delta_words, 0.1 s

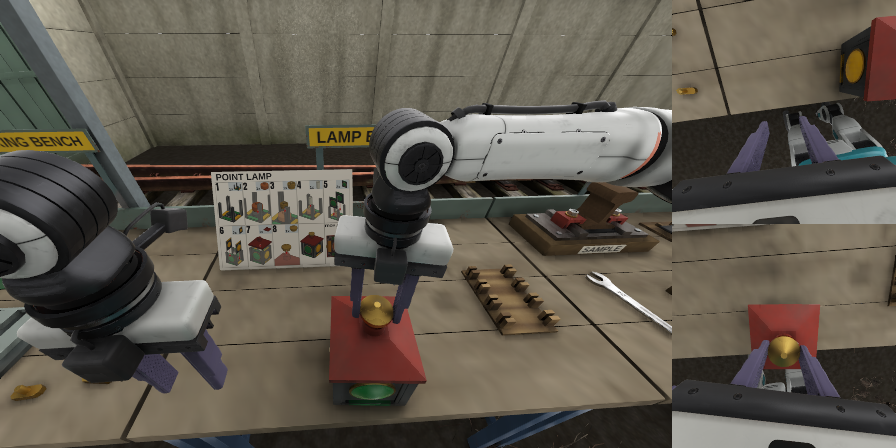R 65 328 203, 0 100 0, 99 0 -16, 52. L -187 336 111, 0 100 0, 100 0 6, 54. Base. Head -9 37. Camera 545, 0 61 80, 100 0 0

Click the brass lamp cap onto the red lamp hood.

R down 5 tipaway 0 close 10 L tipaway 0 B500500500 E500500
